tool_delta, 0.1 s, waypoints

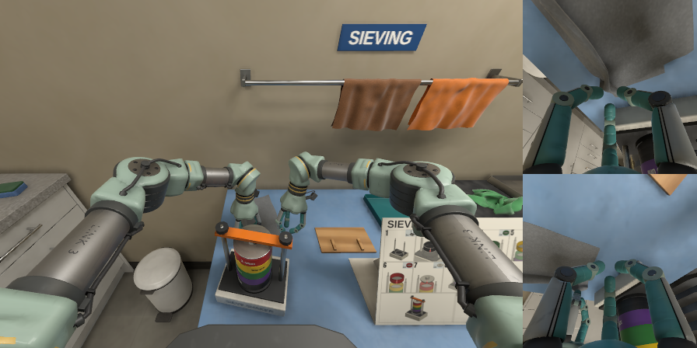R 93 554 432, -14 97 -20, 1 -20 -98, 18, tips 0 -17 147, 15 9 146, -15 9 146. L -65 587 444, -7 99 -10, 100 7 7, 23, tips 0 20 145, 17 -10 144, -16 -10 144. Base. Head 0 36. Camera 1441, 0 59 81, 100 0 0

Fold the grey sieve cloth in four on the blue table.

R500500501500500500501t500499500i500500500m500500500 L501500509498501499494t500500500i498502500m502502500 B500500500 E500499
